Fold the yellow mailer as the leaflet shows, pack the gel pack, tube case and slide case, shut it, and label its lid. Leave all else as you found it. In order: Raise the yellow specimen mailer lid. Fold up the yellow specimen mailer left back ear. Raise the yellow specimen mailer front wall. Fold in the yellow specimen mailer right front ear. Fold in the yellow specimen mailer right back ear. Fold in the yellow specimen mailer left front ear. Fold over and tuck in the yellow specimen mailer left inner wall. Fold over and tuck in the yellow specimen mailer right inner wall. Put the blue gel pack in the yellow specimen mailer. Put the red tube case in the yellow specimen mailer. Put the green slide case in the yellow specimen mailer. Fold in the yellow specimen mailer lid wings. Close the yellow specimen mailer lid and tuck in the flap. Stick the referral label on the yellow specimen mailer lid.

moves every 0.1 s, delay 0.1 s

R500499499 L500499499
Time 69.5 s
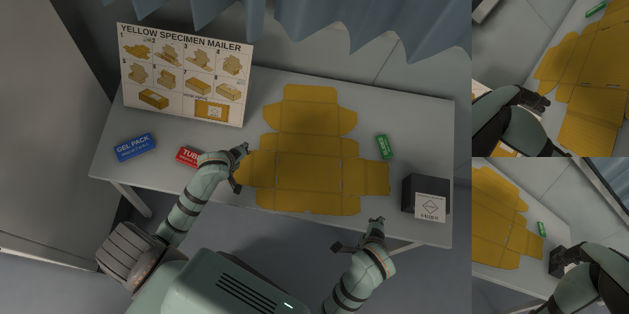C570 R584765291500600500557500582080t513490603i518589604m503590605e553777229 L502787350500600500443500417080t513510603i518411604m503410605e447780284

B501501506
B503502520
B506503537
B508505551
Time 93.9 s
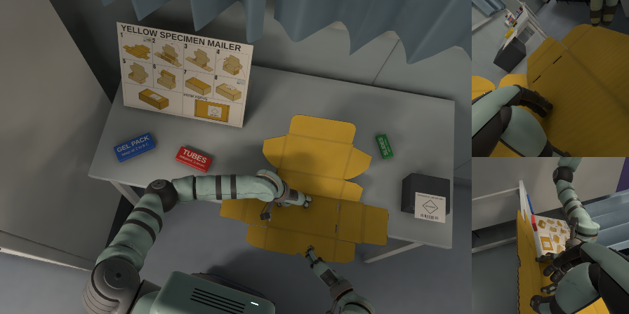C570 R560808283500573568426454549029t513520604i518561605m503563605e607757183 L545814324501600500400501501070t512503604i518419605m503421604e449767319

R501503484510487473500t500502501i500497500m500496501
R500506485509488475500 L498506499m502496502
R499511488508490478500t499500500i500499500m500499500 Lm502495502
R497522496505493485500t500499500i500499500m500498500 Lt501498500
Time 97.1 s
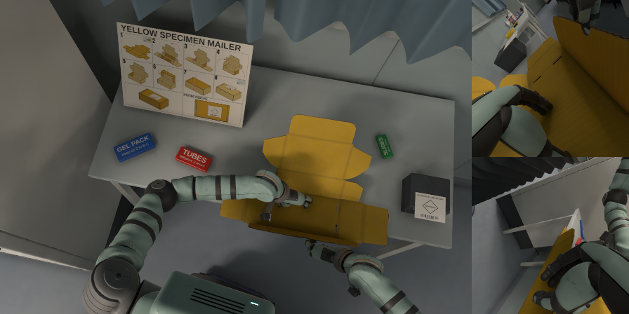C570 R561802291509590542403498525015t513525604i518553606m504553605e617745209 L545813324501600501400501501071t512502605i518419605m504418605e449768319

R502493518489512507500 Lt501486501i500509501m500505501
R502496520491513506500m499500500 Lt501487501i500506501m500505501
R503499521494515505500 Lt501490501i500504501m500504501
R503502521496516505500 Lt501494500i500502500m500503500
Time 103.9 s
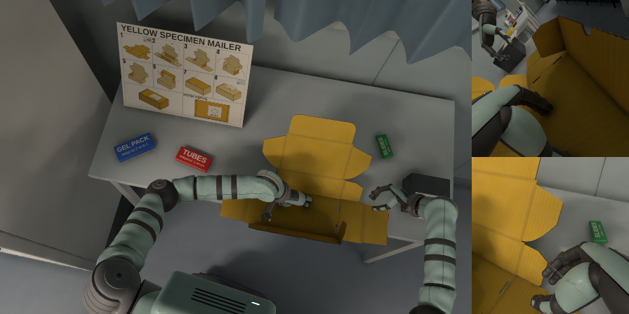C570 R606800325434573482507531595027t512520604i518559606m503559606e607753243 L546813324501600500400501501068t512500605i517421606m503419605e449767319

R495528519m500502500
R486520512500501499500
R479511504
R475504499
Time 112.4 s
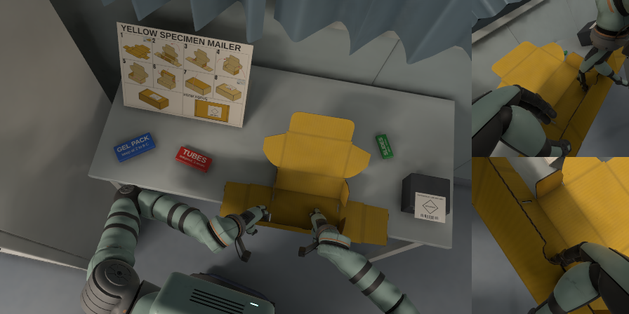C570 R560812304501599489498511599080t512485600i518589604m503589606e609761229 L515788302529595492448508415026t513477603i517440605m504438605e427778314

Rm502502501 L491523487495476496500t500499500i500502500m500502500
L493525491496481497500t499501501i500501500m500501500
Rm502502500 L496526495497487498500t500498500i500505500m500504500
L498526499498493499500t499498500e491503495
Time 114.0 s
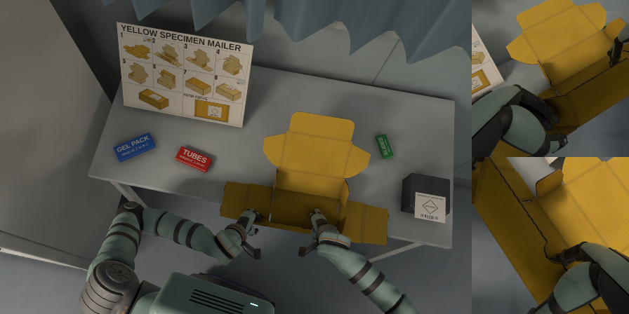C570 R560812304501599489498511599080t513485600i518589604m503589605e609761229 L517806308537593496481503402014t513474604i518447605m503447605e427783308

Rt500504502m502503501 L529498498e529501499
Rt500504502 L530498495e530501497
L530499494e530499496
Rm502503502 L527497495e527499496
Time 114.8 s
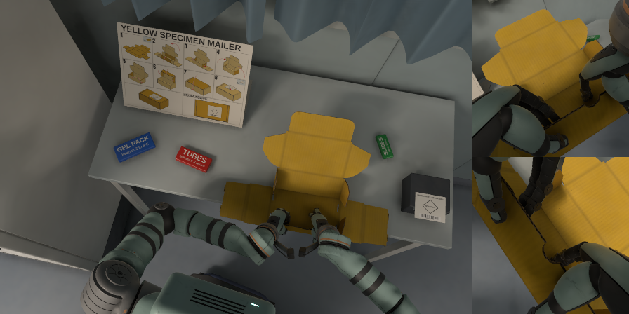C570 R560812304501599490498510599080t512490603i518589604m504590606e609761229 L537799306537593496481503402017t513475605i518446605m503445606e450782307

Rm502502500 L500483500m500501499e506499498
Rt500499499
Rt500497499m501503500 L499499500
Rt500497498
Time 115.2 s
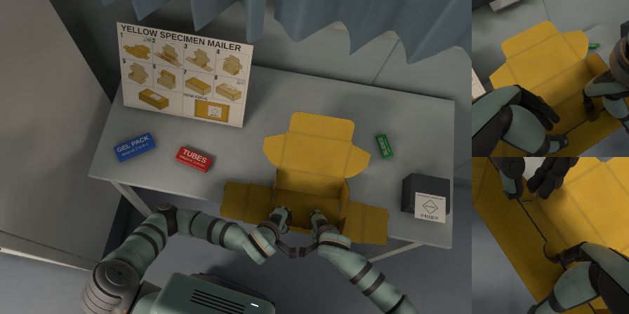C570 R561812304501599490498510599080t513489602i518589604m504590606e609761229 L538793305537593496481504402017t513475605i518446605m503446605e451782306

hold
hold
hold
hold
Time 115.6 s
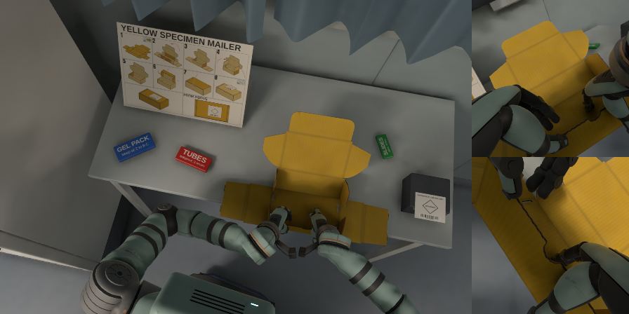C570 R560812304501599489498511599080t512486600i518589604m503590605e609761229 L537793305538593496481504402017t513475605i518446605m503446605e451782306

L489492500t500501500i500499500m500499500
L478486499t500503500i500498500m500497500
L474488501501501498500t500504500i500496500m500495500
L473493504501503495500t500502500i500498500m500497500e468498510
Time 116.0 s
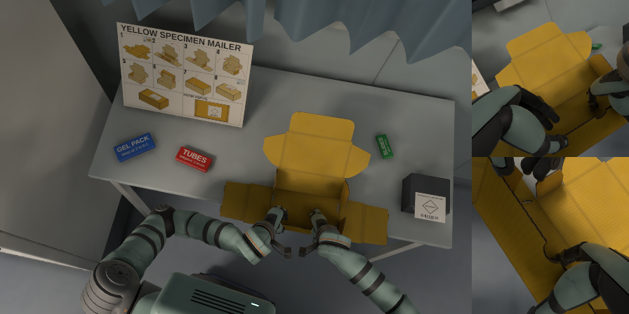C570 R560812304501599489498511599080t513486600i518589604m504590605e609761229 L533790305538593496481503402018t513476605i518445605m503445605e448784305

Rm501502500 L473500508502505493500t500505500i500495500m500495500e456491516
L472505511503506492500t500502500i500498500m500498500e447488515
L471505512502506491500t500506500i500495500m500495500e443485511
L471506512502506491500t500502500i500498500m500499500e442482506
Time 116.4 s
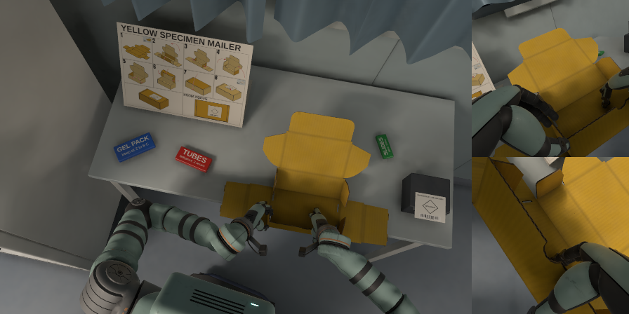C570 R560812304501599489498511599080t513486600i518589604m503590605e609761229 L522790308547588496476509403027t512480605i518441605m503440605e430781311

L472506512503507491500t500506500i500494500m500495500
L473506512503507490500t500502500i500498500m500498500
L473507512502507490500t500506500i500494500m500494500
Rm502502501 L472507513502506490500t500502500i500499500m500498500
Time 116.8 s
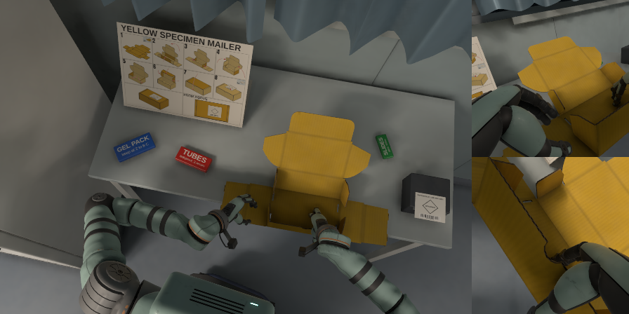C570 R560812304501599489498511599080t513486600i518589604m503590604e609761229 L508793314560580494467518407036t512485605i518436605m503436605e399770310

Rm502502502 L472506513503506490500t500506500i500494500m500494500e456477485
L473506512503507490500t500502500i500499500m500499500e462478483
L474507511502507490500t500506500i500494500m500494500
L474507512502506490500t501502500i500498500m500498500
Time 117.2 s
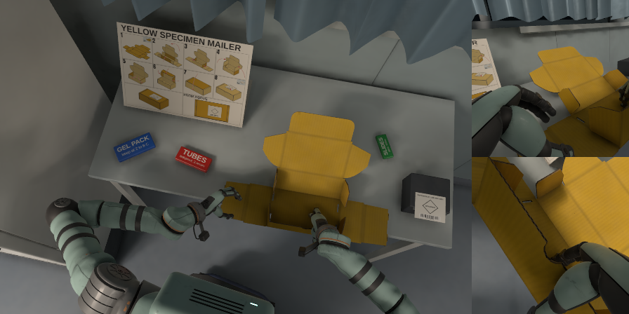C570 R560812304501599489498511599080t513486600i518589604m503590605e609761229 L498795319569572492462526411045t512489605i518432605m503432605e385763305

Rt499500501m502503501 L477509511502506491500t501507500i500494500m500494500
L481512509502505493500t500502500i500498500m500498500
L488518508501503495500t500507500i500494500m500494500
L495524506t500503500i500497500m500497500
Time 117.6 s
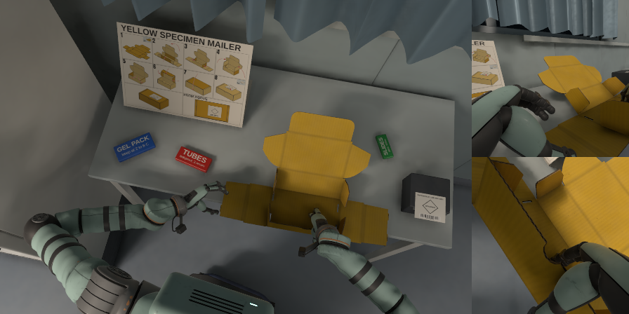C570 R560812304501599489498511599080t512486600i518589604m503590606e609761229 L487799324576563488458534416054t513494605i518427605m503427605e375762293

L499527505t500506500i500494500m500494500
Rt500500499m502503500 L502526504500500500500t500503500i500497500m500497500
L506520503t500505500i500495500m500495500
Rt501500500 L510514501
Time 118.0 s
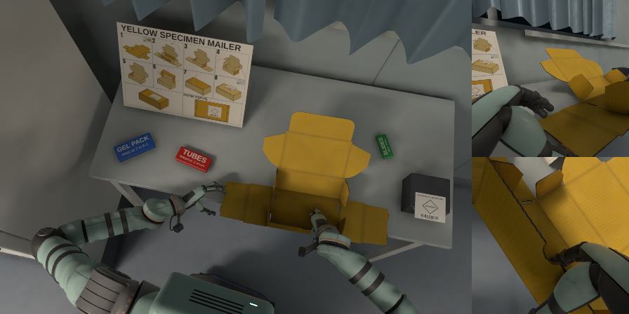C570 R560812304501599489498511599080t512486600i518589604m503590606e609761229 L486811326578562487458535417064t513499605i518422605m503422605e378772287

L514507500t500503500i500497500m500496500
L516502500i500498500
L511499500
L504498500
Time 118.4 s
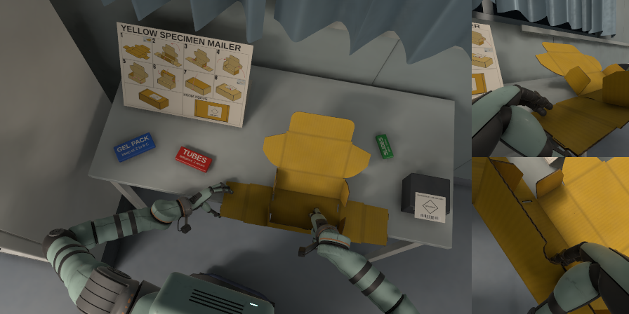C570 R560812304501599489498511599080t513486600i518589604m503590605e609761229 L492815326578562487458535417072t512503605i518418605m503418605e383776288

hold
hold
L503487501t501500500
L507475503
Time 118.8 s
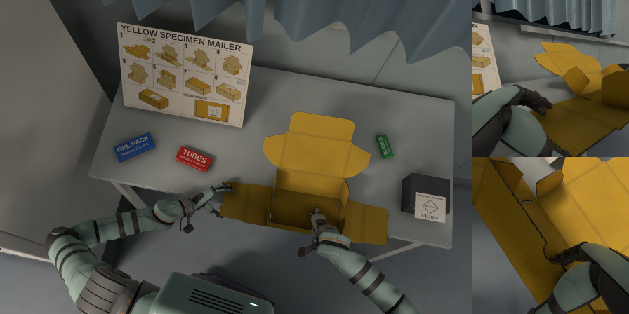C570 R560812304501599489498511599080t513485600i518589604m503590605e609761229 L493814326578562487458535417073t512503605i518418605m503418605e383776289

L508474508497500499500
L509479512493499498500t501499500e504483523
L509485515489498496500e507487521
Rm503502501 L509490518486497495500
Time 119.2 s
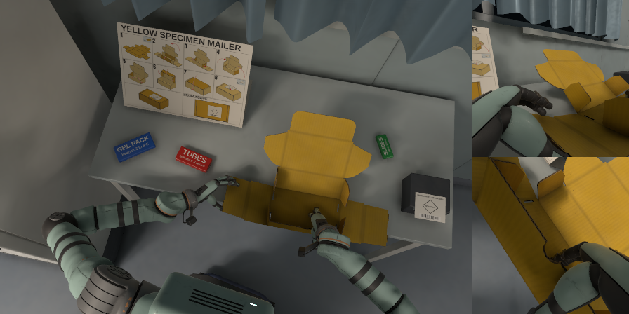C570 R560812304501599489498511599080t513485600i518589604m503591605e609761229 L496804330579559483459530414074t513505604i518418605m503418605e384769297

L511492518485497494500
Rm503501502 L513493517485497493500
L516494514485497492500t501498500
Rt499500500 L519496512486498491500
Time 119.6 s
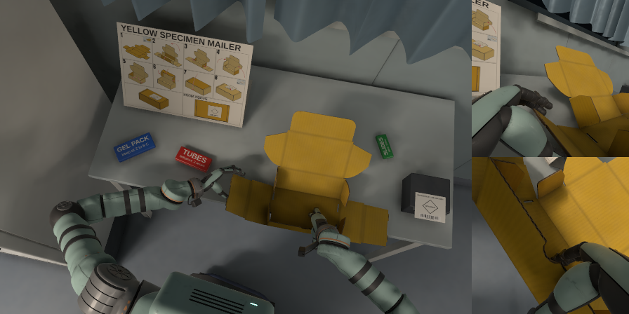C570 R560812304501599489498511599080t513485600i518589604m503591605e609761229 L502801337585546474465513407074t512505604i518418605m503418605e388767304

L522500508486500492500
Rm503501501 L523504505485502493500
L524507505485505495500
L524510506485507497500t502498501
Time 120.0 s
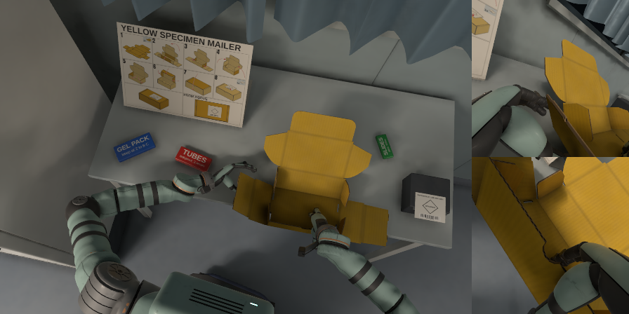C570 R560812304501599490498510599080t512485600i518589604m503590606e609761229 L513802340589527462462494408074t512504604i518418605m503418605e400769311

L524511506486508500500
L524511506488509501500
Rm503500500 L525508504493510501500
L526504500498509501500
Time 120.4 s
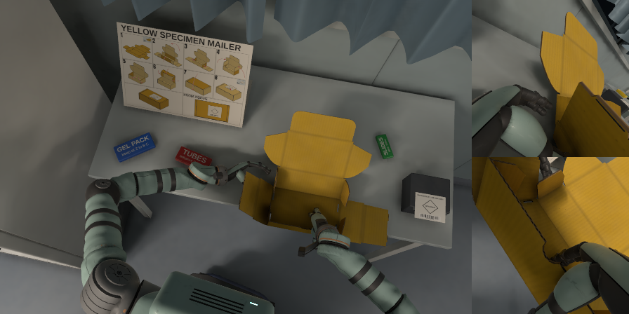C570 R560812304501599490498510599080t512485600i518589604m503590605e609761229 L523806342582518446449479416074t513504604i518418605m503418605e415763321

L517498494503504501500t501497501
L508492487507499501500
L504490483507497501500
Rt501501500 L503490482505496500500t501500500i500504501
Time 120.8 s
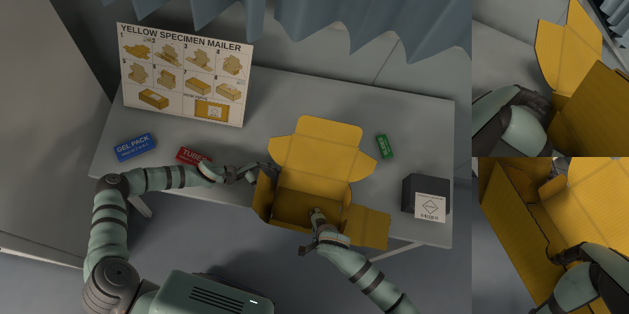C570 R560812304501599489498511599080t512485600i518589604m504590604e609761229 L527805340581522446449483416072t512501605i518415605m503418605e417763322

Rm502499502 L502491481504495500500t501501499
L502492483502495500500t502502499i500504501
L502492490495495501500t502503499i501504500
L503492496487496501500i502504500
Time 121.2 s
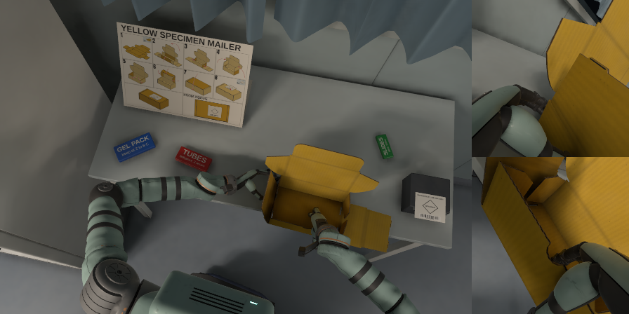C570 R560812304501599489498511599080t512486600i518589604m504591605e609761229 L527802334585524454456485411073t512501605i516416605m503416605e412768318

L503492499484497501500t502502500m501503500
Rm502499502 L503492500483497502500i503504501m501504500
L503492500483496502500m501505500
L503492500483495502500
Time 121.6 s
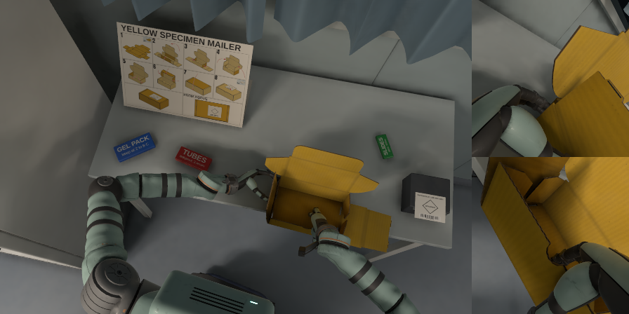C570 R560812304501599489498511599080t513486600i518589604m504590605e609761229 L528799335588514454463460416076t512505604i517418605m504415605e413762321

Rm501499502 L504492499485493503500m500506500
L506493498488490504500m500507501e502509495
L506494497491488505500t503498501i502502501m500508501e502521488
L506495495493488506500e504526485
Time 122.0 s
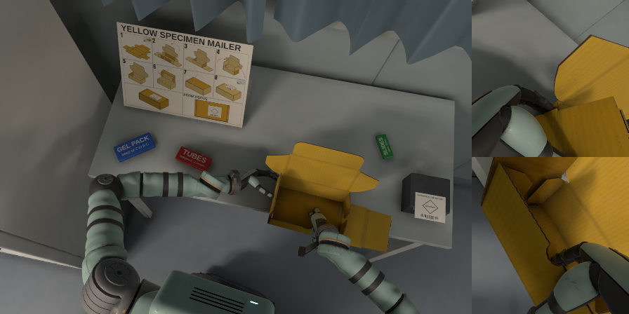C570 R560812304501599489498511599080t513486600i518589604m504590606e609761229 L529797335592512464476444421075t513505604i518419605m504416605e413762321

L507498494500489506500e508533480
L507501493508489506500m499507500e512538475
L507503492512490507500t501498500e514537472
Rm502499501 L506505492514493507500i499501500e515534471
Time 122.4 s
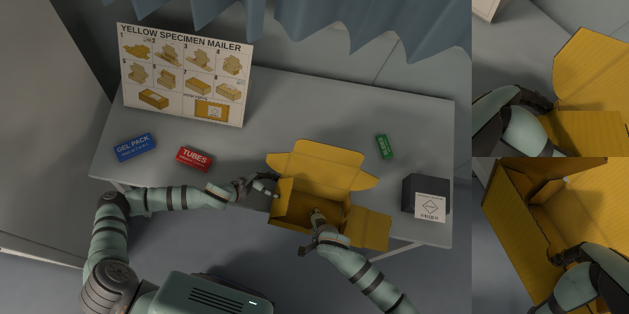C570 R560812304501599489498511599080t513486600i518589604m503590606e609761229 L531798334596522481495446416073t516505605i520419606m504418605e415775313

L505506493516497507500t497498500e512528473
L503507494515499506500t494498500i498501500m498505501e509521478
Rm502499501 L502506495509500504500t492499500e505512487
Lt490499500
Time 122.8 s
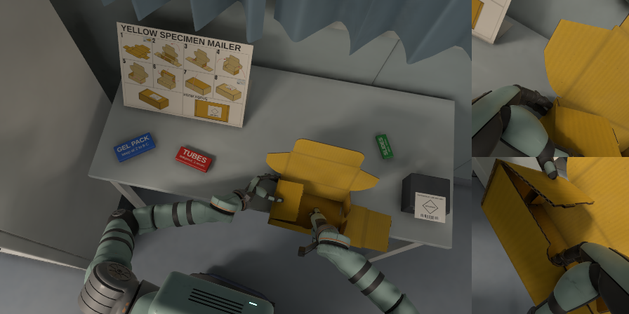C570 R560812304501599489498511599080t513486600i518589604m503590605e609761229 L532800333594533491504465406072t520503605i519418605m504419605e420786303

Lm498504501
Lt487500500
Lt485502499i499500500m498502501
L502503499501499502500t484502499m498501501
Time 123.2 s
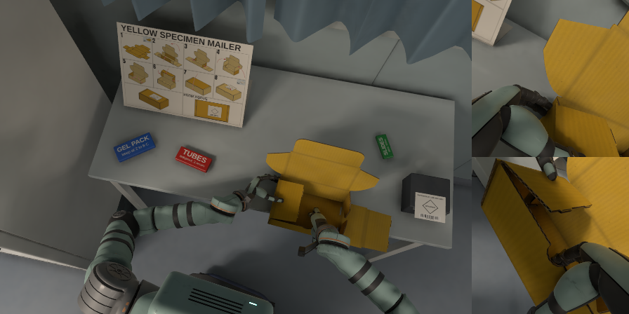C570 R560812304501599489498511599080t513486600i518589604m503590605e609761229 L532800333594533492504466406072t520503605i518418605m504419605e420787302

Rm502498501 L501503501502497504500t483504498i499498500m498500501e507508491
L500502502503496505500t483504497i499497500m499498500
L500502504503496504500t483504497i500497500m500496500
L500501505505499502500t483505496i501497499m501494499
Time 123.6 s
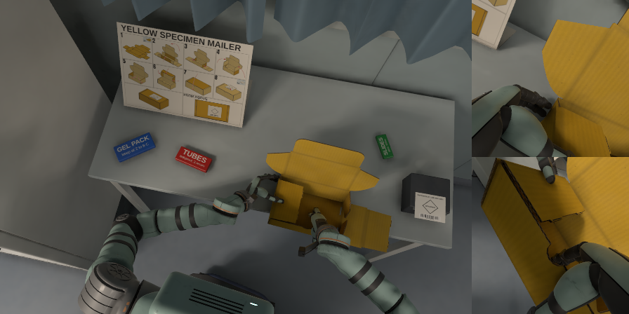C570 R560812304501599489498511599080t513486600i518589604m504590605e609761229 L533800334593538496509468406077t516507604i517415605m502418606e423789300

Rt499500500 L501502506506501500500
L500502505505501500500t485501497
Li500499500m501498500
Lt486496498
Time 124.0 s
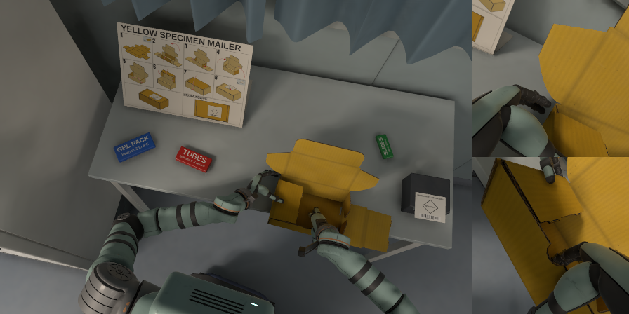C570 R560812304501599489498511599080t512486600i518589604m504590605e609761229 L533800336593537497508472404080t513513602i518413604m503413605e423789301

Rm501497502
L499503500502501501500t488495499
L502504501500505499500t490494500
L505505502497510498500t486493499
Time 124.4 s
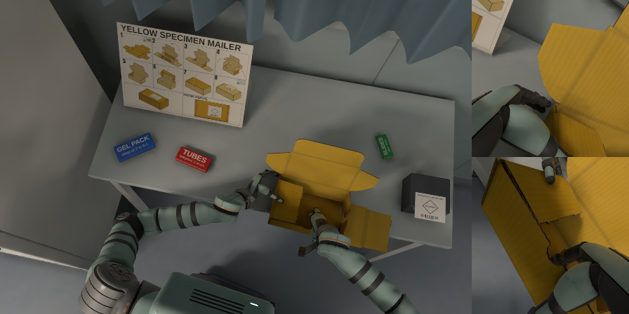C570 R560812304501599489498511599080t512486600i518589604m504590605e609761229 L534800336593537495506472404080t513512602i518413605m504412605e423789301

L505504502496512497500t491493500
Rm501496502 L504504500495511498500t489492500
L501502499492506500500t495493501e496483517
L498499498490502501500t494492501
